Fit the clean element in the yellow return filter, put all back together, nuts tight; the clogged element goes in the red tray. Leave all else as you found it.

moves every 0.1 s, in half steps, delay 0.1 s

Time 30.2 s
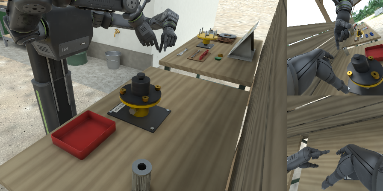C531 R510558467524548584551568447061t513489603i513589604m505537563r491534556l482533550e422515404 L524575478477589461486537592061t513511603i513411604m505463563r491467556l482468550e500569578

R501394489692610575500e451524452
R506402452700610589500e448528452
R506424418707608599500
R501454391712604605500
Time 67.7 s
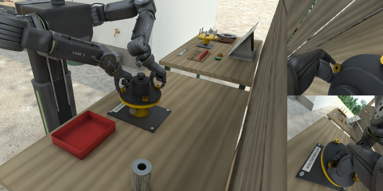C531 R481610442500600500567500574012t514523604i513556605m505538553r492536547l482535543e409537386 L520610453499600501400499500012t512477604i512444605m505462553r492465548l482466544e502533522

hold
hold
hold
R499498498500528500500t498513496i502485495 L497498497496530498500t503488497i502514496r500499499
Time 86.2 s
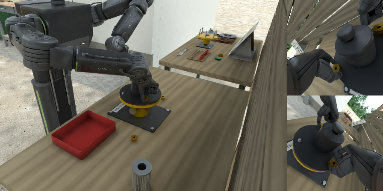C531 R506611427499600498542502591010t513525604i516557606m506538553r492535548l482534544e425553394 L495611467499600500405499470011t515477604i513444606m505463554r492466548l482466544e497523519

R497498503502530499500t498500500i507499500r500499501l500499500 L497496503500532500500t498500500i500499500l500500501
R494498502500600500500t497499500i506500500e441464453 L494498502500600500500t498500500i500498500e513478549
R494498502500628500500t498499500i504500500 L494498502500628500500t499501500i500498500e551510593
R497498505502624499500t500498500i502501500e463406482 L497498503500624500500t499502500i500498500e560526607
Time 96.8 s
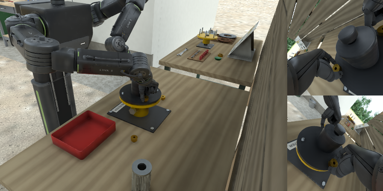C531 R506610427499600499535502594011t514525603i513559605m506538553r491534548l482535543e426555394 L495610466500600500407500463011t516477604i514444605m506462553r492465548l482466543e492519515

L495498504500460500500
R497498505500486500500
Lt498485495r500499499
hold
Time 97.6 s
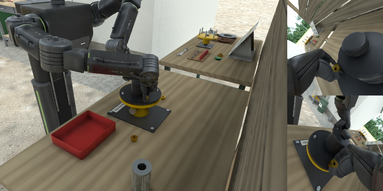C531 R506610428500600500509500600012t512524604i513558605m506538553r492535547l482535542e433557401 L496610466501600501420501439010t516476604i513444605m506462553r492464547l482465543e486516507

Rt501512496r500501500 Li502515495
R498498501500528500500t500506499i501493499 L497498505500530503500t499493498i501507498
R498500501500574500500t500499500i500501500r500499500 L495500504500576503500t501500500i500499500
R498498501499614498500r500499500e428468438 L494500505500614503500t500501500e532488565
R497498503499634498500t501498500i500501500 L494500505500634503500t499501500i500498500e555506595
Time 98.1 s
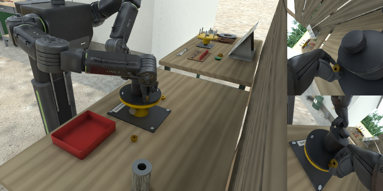C531 R506610427499600500524500597012t512524604i514559605m506538553r492536547l482535542e430556398 L496610466501600501412501453012t517478604i513444605m506462553r492464547l482465543e487515509

R498496504502630499500t500498500i500501500e451412471 L495500504500632503500t498501500i500498500e560516607
R498496507503614497500t500498500e482392500 L497500503498618501500t499502500i500497500e561532611
R497498505505600496500 L496500501498604501500e560548612
R495498504503594497500i500498500e513412531 L496498501498598501500i500499500e559564621
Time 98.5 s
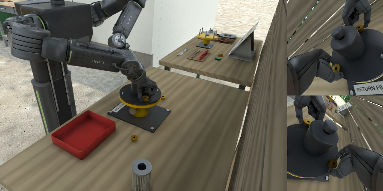C531 R506610427499600499584502554016t512521604i513561605m506538553r492535547l482535542e421543391 L495610467500600501403500524015t516480604i512440605m506462553r492464547l482465543e495516524

R495498504502596499500t500499500m500500501r500500501l500500501e513468518 L497498503498600501500t499502500m500500501r500501501l500500501e550574626
R498496504502600499500t500497500i499500500m500499504l501498502 L500498503497602500500t498502500m500501505r500502503l501502502e536570619
R500496500500612497500m500499504r500500502 L498500501497612500500t498502500m500502506r500501505l500502504e523562609
R502496499499624496500t501500501i499500500m500499508r500499505l501498505 L497500503498626501500t498499500m500501508r500501508l501501506e508534583
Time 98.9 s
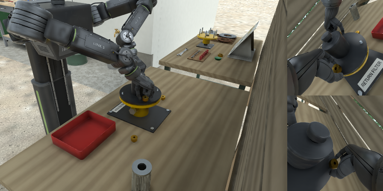C531 R506611428498600500600502501017t512520604i513561605m506537554r492535548l482535543e423533395 L495610467500600502432498573018t515482604i512439605m506463554r492465548l482466544e504527544

R500494500499618496500t501504501i500501500r500499507l500499506 L497498503497622503500t498495500i500504500l500500505e492482536
R501496502497602497500 L500494500493602501500t499495500
R498496501499584498500t500501500i500498500 L503490495492582499500t499495500i501500500e498494504
R496498501500574500500t501506498i501493499m500501500e547500549 L502492493493572498500t500498499i501505499r500500499e515556521
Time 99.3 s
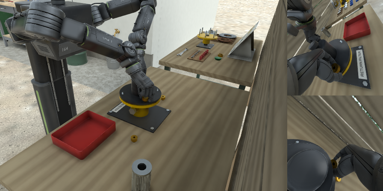C531 R506610428500600500579500439016t512520605i513562605m506536562r492534554l482533549e431534401 L495611468499600503494497600014t513478604i512439606m506464562r492467556l482467550e503527552

R497498503500538500500t502512497i501487498m500500498r500500498l500500498 L500496497496536501500t500493498i501509498m500500498r500500498l500500498e517562525
R500500503498490501500t502517495i502485496m500500497l501500498 L500498500497490500500t501485495i502515496m500500497r500500497l501500498
R500500500498452501500t502515496r500500497 L498498501498450501500
R497498497500428500500t503516496i502485496m500500497l501501498 L494498500500430500500t499485496i502515496m500500497r500500498l501500498
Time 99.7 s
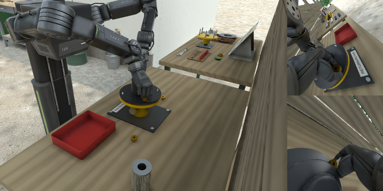C531 R506610428501600500561499421012t511523604i513557605m506536560r492534554l482533548e435533406 L495611467500600501518499598011t515477604i513443605m506464560r492467554l482467549e505532555

R499500498501404502500r500500498 L494498500500406500500t499486496r500500498e506520498
R498500501501384502500m500500497r500500498l500500498 L500496500499384498500m500500497r500500498l500500498
R498500501501378502500r500500498l500500498e448502455 L502496499495376497500t503487496r500500498l500500498e514542464
R496500501502382499500 L502496499495380497500
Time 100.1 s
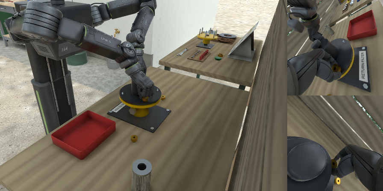C531 R506610428499600500592501461011t512523604i512556605m506536557r492534551l483534546e427533399 L494611467499600503468497595010t512475604i514442605m506464557r492467551l483467546e505532553

R498500501502390499500m500500498r500500498l500500498 L500496500496390498500i501516495m500500498r500500498l500500498e502506419
R501500502502398496500e477564467 L498496501499396498500e489474401
R501500502502402496500t501513496i503484495m500500498r500501498l500501499e480608464 L498498501500400497500e473446386
R500500500502396499500 L498498501502396499500i501515496m500499498r500499499l500499499e454428376
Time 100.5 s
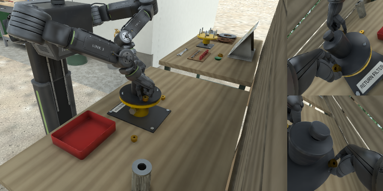C531 R506610428499600499597502526011t512524604i512557605m506537555r492534549l482533544e422535393 L495610467499600500416499554010t514477604i514443605m506464555r492467549l482467544e506534542

R497500500503380500500 L498498504502382499500e435420366
R497500503503366500500t500515495m500501499r499501499l500501499 L500498506502370499500e417422363
R495500504506358500500 L500498506502362499500e406434370
R495500504507398499500t499508498i501491498e565528555 L498496504502400499500t500492498i500508498e423452408
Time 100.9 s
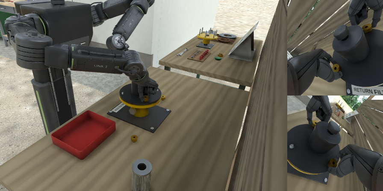C531 R506610427499600498560503580011t513524604i513558605m506537554r492535548l482535543e424553392 L495610466499600500400499490011t515476604i514443605m506463553r492466548l482466543e496522520

R497498505506486498500t500499500i500498500m500499501r501499501l500499501 L497496503499486498500t498499500i500501500
R497498505502570499500t501498501i500499500e457472466 L495498504500570500500t498501500i500499500e504480529
R495498504499620498500t501498500i500501500 L495498504500620500500t499501500i501498500e552510585
R495498504502628499500t501497500i500501500 L495498504500630500500t499501500i501497500e571530610
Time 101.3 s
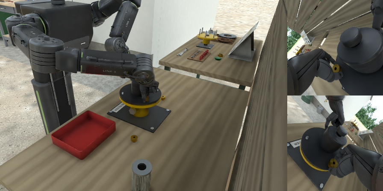C531 R506610427500600499539501592012t512523604i513559605m506537554r492534548l482534544e427555395 L495610466500600500406500467013t515478604i513442605m506463553r492466548l482466543e487514511

R500496506503616497500i500501500e475396495 L500498503498618501500t499501500i500498500
R501496504505602496500 L498500501498604501500e553534607
R497496503503592497500t500497500m500500501r500500501l500500501e517394538 L498498501498596501500t499503500m500501503r500500502l500500501e550550610
R494498502503592500500i500499500m500500502e515444527 L497498503497594500500e549566619
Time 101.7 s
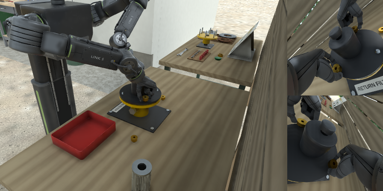C531 R506610427499600499589501545016t513520604i513561605m506536554r492534548l482534544e421539392 L495610467500600501407499536016t514479604i514439605m506463553r492466548l482466543e497518528

R495498504502594499500m500500504r500500502e513494512 L500498503497596500500m500500503l500500502e541572618
R501496502500604497500m500500505r499500502l500500501 L498498501497604500500m500500504r500501502l500500503e528570613
R503496500499618496500i500499500l500500501 L498500501500618500500t499501500i499500500m500500505r500501503e516550595
R502496499499622496500t499504500m499500504r499500505l501499505 L498500501498622501500t499496500i499504500m500500506r499500505l500501505
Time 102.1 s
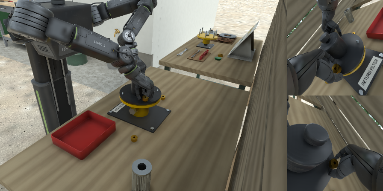C531 R505610428498600500600502491018t513518604i512561605m506536558r492534550l481534545e424532396 L495610467499600501440498580017t514481604i514439605m506463557r492466551l482466546e504528547

R500496500499608496500r500500505 L501496502496608501500
R498496501499590498500t500504500 L504492499493588501500t500496500i500501500e489468496
R496498501500576500500t501500500i500498500e546500550 L503492495493574498500t500499500i501504499e506522510
R497498503500556500500t502505499i501493499r500500499 L500494494494554500500t500495499i501509498m500500499r500500499l501500499e517564525
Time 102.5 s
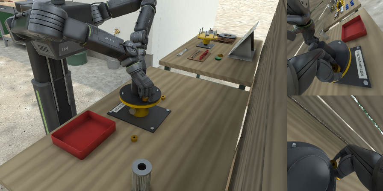C531 R506610428501600500578500438016t512520604i513561605m505536561r492534555l482533549e432534402 L494611468499600503495497600014t513478604i512440606m506464562r491466555l482467550e503527552

R500498503498508501500t502511497i502487497m500500498r500500497l500500498 L500496500497508500500t501488497i502515497m500500497r500500497l501500498e510538518
R500500503498460501500t502516496i502485496m501500497 L500500503498460501500t501483495i502516495e503514513
R497498500500426500500t502513497i502487497 L496500501500426500500t500485495m500500497l501500498e503514513
R496498498500400500500t502514496i501487496m500500497r500500498l501500498 L494500500500400500500i502517495m500500497r500500498l501500498
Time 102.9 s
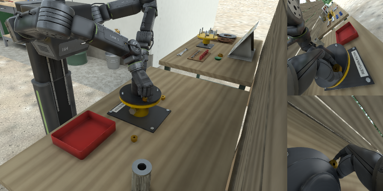C531 R506610428500600500565500424012t512522604i513557605m505536560r492534553l482533548e434533406 L495610467500600501513499599011t514476604i513443605m506463560r491466553l482467549e505532555

R497498500500384500500r500500498e442500447 L499498498499382498500t501486496r500500498
R498500501500380500500t501516496i502485496m500500497r500500498l501500498 L502496499495378497500t504487496m500500497r500500498l500500498
R496500501503384500500t500515496r500500498l500500498 L502496499495382497500r500500498l500500498e509526437
R497498500502392499500e470526468 L500496500497390497500e501496415
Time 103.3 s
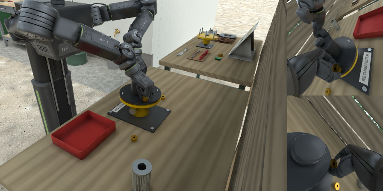C531 R506610428499600500597501477011t513523604i512557605m505536557r492534551l483533546e425532397 L495610467499600502453498588010t512476604i513443605m506463557r492467551l483467547e506538554

R500498500502398499500i502484495m500500498r500500498l500500498e473568463 L498498501499394498500t502486496m500500498r500499498l500500498e489462396
R500500500502400496500i502482494r500501498 L497498503500400497500i501515495m500500498r500499498e476440386
R499500498502396499500 L497498503500396497500l500499498e460426376
R497500500503382500500i502484495m500501499l500501499 L497498503502384499500i502516495m500499499r500499499e442420365
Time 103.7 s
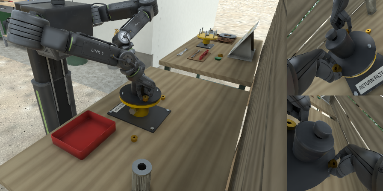C531 R506610428499600499593502538011t513523604i513557605m506536554r492534549l482533544e421540392 L495610467499600500410499543011t513477604i513444605m506463554r492466549l482467544e506534539

R498500501503368500500 L498498504502370499500r500499499e427424363
R497500503506360500500t499514496m500501499r499501499 L498498504503362497500m500499499l500499499e420440371
R495498504507374499500 L497496503503376497500e428458398
R495498504507416499500t498513496m500501499l500501499 L496496501500418497500
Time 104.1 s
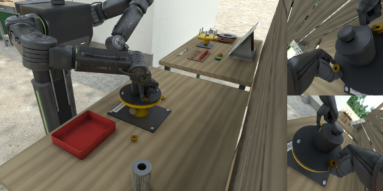C531 R506610427499600498553503585011t514524604i512557605m506537553r492535548l482534543e427554395 L495610467499600500402499482011t514476604i513443605m506462553r492465548l482466543e495522517

Li502517495r500499499
hold
hold
hold
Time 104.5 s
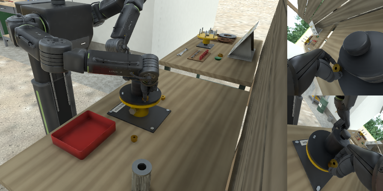C531 R506610428500600501509499600012t512524604i512557605m505538552r491535547l482535543e433557401 L495610467501600500420500440011t514476604i513443605m506462553r492464547l482465542e489519509

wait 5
L497498503500500500500
hold
hold
hold
R497500503497546500500t499509498i502488497 L498498501500548503500t500490498i501512497e496478514
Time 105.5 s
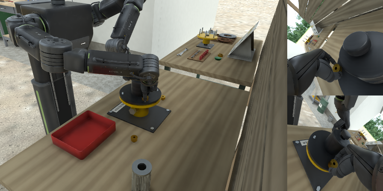C531 R506610428500600501509499600012t512524604i512557605m505538552r491535547l482535542e433557401 L495610467501600500421501439011t514477604i513443605m506462553r492464547l482465542e489519509

R497500503497594500500t500503499i501496499 L498498501500596503500t500497499i500504499
R496500501499628498500t500499500i500501500e421460436 L497498503500630503500t500501500i500499500e519472565
R496500501502636499500t501499500i499502500 L494498502500638500500i501498500e546498593
R498498501503628497500t501497500i499501500 L496500501500630500500t499501500i501498500e559522608
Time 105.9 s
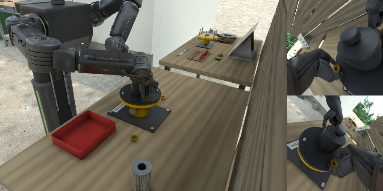C531 R506610427499600498549502587013t511523604i513559605m505538552r491535547l482535542e425554394 L495610467500600500403500476013t515478604i512442605m506462553r492464547l482465542e489515513

R500498506505616496500t501497500i500501500 L497500503498618501500t499502500i501499500e565548618
R497498505503606497500e500420516 L497500503497610500500t499503500i500498500e563564625
R495496507503604497500t500497500m500499502r500500501l500500501e508466512 L497496503497610500500i500499500e556578636
R497496505500608497500t500497501m500499506r500500503l500499503e516502510 L498496504497612500500t499502500m500501504r500501501l500500502e542578635
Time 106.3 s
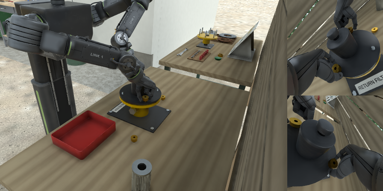C531 R506611427499600499594501534017t512520604i512561605m505538552r491535547l482535542e421539392 L495610467499600501411499546016t514480604i513440605m506462553r492464547l482465542e499520532

R501494502499620496500i500499500m500499506r500499503l500499502 L500498503497620500500m500500505r500502505l500501502e527570620
R503494500499630496500t501500500i501500500m500500508r500499506l501498505 L500500503497630500500t498499500i499501500m499501509r500502508l501502507e510538592
R502496499499622496500t501506500r500499506l501499505 L498498501497624500500t499496500i499505500r500501507
R500496500497604497500e558496553 L502494499494604500500
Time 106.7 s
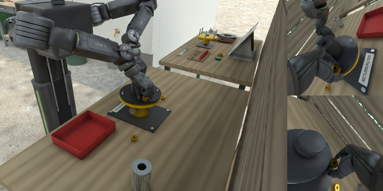C531 R505610428499600501594501467019t512518605i512562605m505537559r491534551l482534546e425539395 L495611467499600503461497592018t513482604i513439605m506463558r492466551l482466545e505531552

R497496500499588498500i499500500l500500502 L503492495493586498500t500496500i500501499l500500502e500502506
R497496500499574498500i499497500 L503492495493572498500t500498500i501506499e515560524
R498498501500530500500t501507498i500491498m500500498r500500499l500500499 L502496499494530500500t500493498i501510497m500500499r500500499l500500499e514552522
R501500502498480501500t502513496i502485497m500500497r500500497l501500498 L501498502497480500500t500485496i502515496m500500497r500500497l500500498
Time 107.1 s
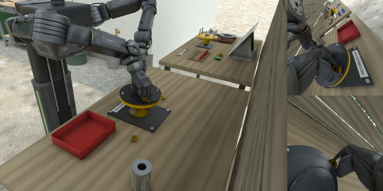C531 R505610428501600500562500422015t512522605i512562605m506537562r491534555l482533550e434538403 L495610467501600502516498599014t514479605i513441605m505464562r492466555l482467550e504531554

R500500500500442500500t503515495i502486496 L498498501500442500500t500487497i502512497l501500498e490462485
R497498500500416500500t503516495i502485496m500500497l501500498e455492460 L494500500501418502500t500487496i502514496m500500497l501500498
R498498501501392502500r500500498l501500498 L497500500500394500500i502515496m500500497r500500498l501500498
R500498503500378500500m500500497r500500498 L500498500496378498500t502485496i502516496r500500498l500500498
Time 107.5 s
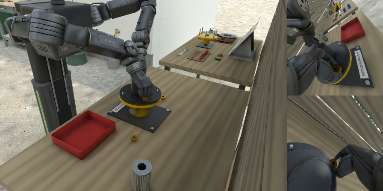C531 R506610428500600500578500438011t512524604i512557605m506537559r491534553l483533548e430538400 L495610467500600502494498600011t513477604i514443605m505464559r492466553l483467548e504530554

R498500504500376500500r500500498l500500498e449500462 L504496499495374497500t502488496i501516495m500500497r500500498l500500498e512536450
R497500503502382499500 L503496500495378497500
R498498501502388499500t502514496m500500498r500500498l500500498 L501496502497384497500t501487496m500500498r500500498l500500498e493484397
R500498503502392499500 L498498504499390498500t500486496i502514496m500500498r500500498e478454382
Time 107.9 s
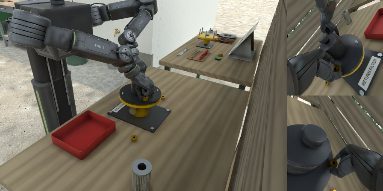C531 R505610427499600500600501504010t511525603i512559605m506537556r491534551l482533545e422537393 L495610466499600501431499572010t515477604i513445605m505463555r492466550l483467545e506536548

R500498503502392499500 L498498504502390499500l500499498e460430371
R498500504502380499500i503484496m500500498r500501498l500501499 L498498507502380499500t499490498i501510498m500499498r499499499e438418363
R497500505503368500500 L498498507502370499500t499493499i500509498e418418359
R495498507504358499500 L498498507502362499500t500492498i501512497l500499499e405428365
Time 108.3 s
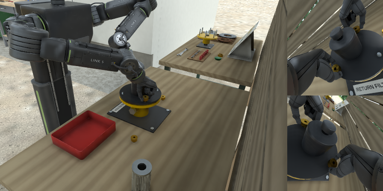C531 R506610427499600499577502563010t513525604i512558605m506537554r492534549l482533544e421547391 L495610466499600500401499514010t515476604i514444605m505463553r492466548l482466543e501526527

R495498507504384499500t500509498i501489498 L497498505502386499500t499494499i501508498l500499500e418450396
R494498508504468499500t500501500i500497500m500500501r500500501 L497498505499468498500t499498500i500502500l500500501
R492500507500554500500t500499500i500500499e468482472 L495498504500554500500t499500500i500499500m500500501l500501500
R494500505498612501500t500499500i500501500 L494498505501612502500t499501499i500498500e536496569
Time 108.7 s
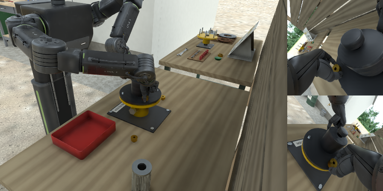C531 R507610427500600501526499597011t512524604i512559605m506537553r492535548l482534543e430556397 L496610466500600500411500454012t515478604i513444605m505463553r491466548l482465543e488516510

R494498505498630501500t501498500i500502500 L494498505501632502500t498501499i500497500e559514599
R497496505502624499500 L495500504498628501500t498502500i500497500e571534616
R500498506503614497500i500501500e492398512 L498500501498616501500e569550623
R497498505503606497500e504428517 L498500501498610501500t500502500e563568631
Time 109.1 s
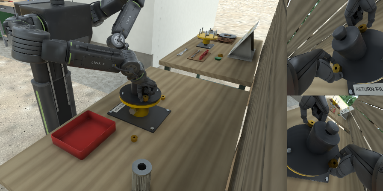C531 R506610427499600499581502559015t512522604i512562605m506537554r492535549l482534543e421544391 L495610467500600501402500519015t514479604i513440606m505462553r491466548l482466543e494516523

R495498504502606499500i500500499e510474512 L498498501498610501500m500501501r500501501l501500501e555580637
R498496504502610499500t501499500i501498500m500500501l500499501 L497498503497614500500t499502500m500501504r500501504l501501502e540576632
R501494502499622496500t501497500m500500503r500500502l500499503 L498498504497624500500m500500505r500501503l501501504e523566615
R503494500499630496500t500501500i500502500m500500508r500499507l500499506 L498500504498632501500t498499501i499502500m500500508r500500506l500501506e507530581
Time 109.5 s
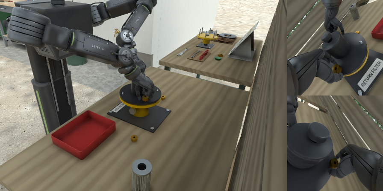C531 R505610428498600500600502500016t512521604i512562605m506537554r492535549l482534544e422536393 L495610467499600502433498574017t514481604i513439605m505463555r491466549l482467544e504527544

R500496500497620497500t500502500i500499500r500499506 L498498501496620501500t499496500i500505500l500500505e492480533
R500496500497600497500t501508499i501493499m500500503r500500503l501500502 L500494497493600501500t499495500i499501500e490472503
R497498500499586498500t501512497i501487498m500500497r500500498l501501498e552500551 L503490495492584499500t500498499i500504499m500500501e503516510
R497498500499566498500t502515496i502486497m500500497 L502492493493564501500t500494499i501509498m500500499r500500499l500500499e515560524
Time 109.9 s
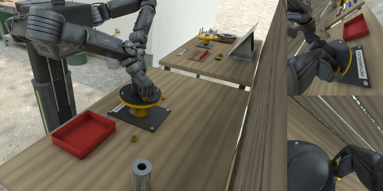C531 R506610428500600501577500436014t513522604i513560605m506537562r492534555l482533549e431537400 L495611468500600503497497600015t513479604i512439606m505464562r491466555l482467550e504528553

R498498501498520501500m500500497 L500496497496518501500t501488497i502515497m500500497r500500497l501500498e511542519
R498498501498472501500t502516495i502487496m500500497r500500498l500500498 L498498501497472500500t501483495i502516495e495482494
R497498500500438500500r500500498 L496498501500438500500m500500497l501500498
R496498498500410500500m500500497r500500498l500500498 L493498501500414500500i502516495m500500497r500500498l501500498
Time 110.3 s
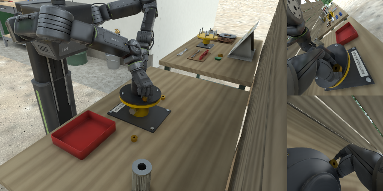C531 R506610428500600500563500423011t511524604i513557605m506537558r492534552l482534546e434536404 L495610467500600501514499599011t514477604i513443605m505464560r491466553l482467548e505532555

R497498500500388500500r500500498e443500449 L496498501500390500500r500500498
R498498501500376500500 L499496498496376498500t503487496i502514496m500500497r500500498l500500498
R497498503500378500500m500501498r500501498l500501498 L502496499495376497500t504486496i502516495r500500498l500500498e511534443
R497498500502386499500 L500496500495382497500i502517495m500500497r500500498e506516424
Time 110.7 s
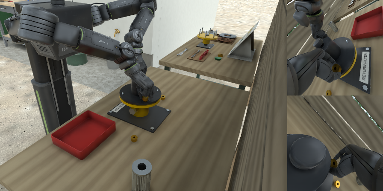C531 R506610428499600500596501472011t513524604i514557605m506537555r492534550l482533545e425536396 L495610467499600502458498591010t511476604i513443605m505464557r492467551l483467546e506534553

R498498501502392499500 L498496501499390498500r500499498l500499498e492482402
R500498500502396499500t502513497i501484496r500501499l500501499 L498498501500396500500i502515496m500499498r500499498e476450386
R501498502500394497500 L497498503502394499500e458432372
R498498501502382499500 L497498503502382499500e438418363
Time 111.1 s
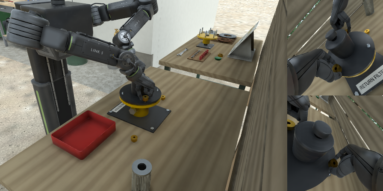C531 R506610428498600499593502536011t512525604i513558605m506538553r492535548l482535543e421539392 L495610467499600500411499545011t512477604i512443605m505463554r492466549l482467544e505532539

R497498503503370497500t501515495i503486496r499501499 L497498503503370497500e420422358
R495500504504360499500 L498498504503362497500e407430364
R495498504504370499500 L497496503502372499500e417454392
R495498507504412499500t499513496 L497496503500414497500
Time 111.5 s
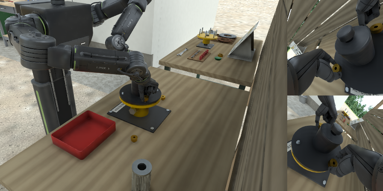C531 R506610427499600499546501589010t514525604i513558605m506538553r491536547l482535542e426554394 L495610467499600500403499474011t513476604i512443605m505463553r492466548l482466544e493519516

R495498507503454500500 L497498503499456498500
R495498507500484500500 L495498504500486500500t502486496r500499499l500499499
Lt502491498i502510498
Lt501494499i501507499
